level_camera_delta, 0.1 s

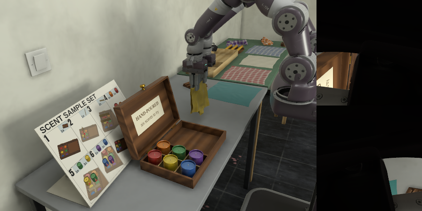R 184 452 1144, -1 100 -2, -86 0 51, 3. L 134 451 1060, 1 100 0, 86 0 -51, 10. Base. Camera 650, -3 45 89, 100 6 0

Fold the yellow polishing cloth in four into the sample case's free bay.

R499500499500500500499 L499500499500500500496 B500489501
